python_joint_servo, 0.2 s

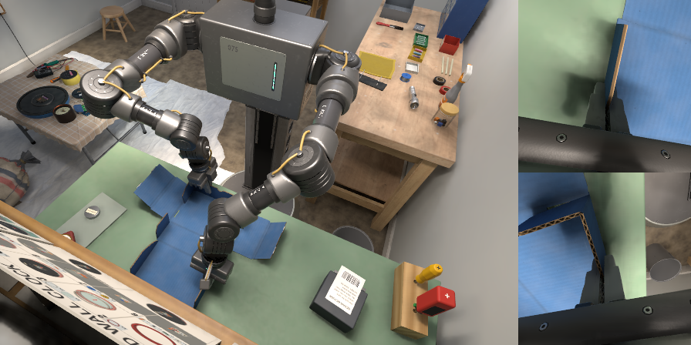R joints 89 9 -113 116 -62 -13 105, 391 -42 49, 1 14 -99, -100 2 -1, 2. L joints 89 7 -122 64 -47 -1 -29, 680 111 27, 31 -8 -95, -3 -100 7, 2. Torso joints 766. Base. Camera 879 313 922, -58 -20 -79, -39 92 5
right.servo_j([1.561, 0.163, -1.966, 2.032, -1.076, -0.227, 1.832])
right.gripper.move(0.002)
left.servo_j([1.548, 0.126, -2.130, 1.121, -0.827, -0.023, -0.511])
left.gripper.move(0.002)
torso.move(0.766)
base.move(0.000, 0.000, 0.000)

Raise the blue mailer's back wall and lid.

right.servo_j([1.559, 0.164, -1.966, 2.026, -1.074, -0.220, 1.827])
right.gripper.move(0.000)
left.servo_j([1.563, 0.079, -2.133, 1.004, -0.903, 0.150, -0.559])
left.gripper.move(0.000)
